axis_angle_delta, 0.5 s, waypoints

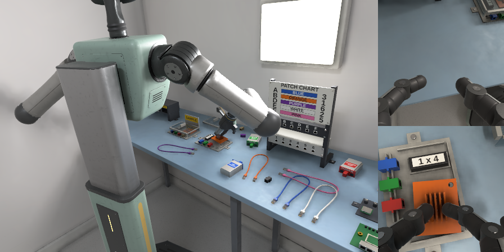R 483 -176 55, 26 48 -84, 92 -38 6, 9, tips 0 -18 145, 23 79 144, 0 9 145, -23 79 144. L 344 441 168, 61 -35 -71, -50 -86 -1, 34, tips 0 27 145, 23 -96 135, 0 -25 147, -23 -100 131. Base. Camera -632 -690 660, 77 49 -40, 50 -86 -9

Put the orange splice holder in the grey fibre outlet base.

right position: 0.4 0.3 0.1; rotation: -0.44 0.47 0.77 8.5; gripper: 0.0; thumb: 0.0 0.4 -0.2; index: 0.0 -0.1 0.0; middle: 0.0 -0.5 -0.2; ring: 0.0 -0.1 0.1
left position: 0.1 0.1 -0.1; rotation: -0.47 0.88 -0.03 0.1; gripper: 3.4; thumb: 0.0 0.0 0.0; index: 0.0 -0.4 -0.4; middle: 0.0 0.0 0.0; ring: 0.0 -0.3 -0.3
base: 0.0 0.0 0.0
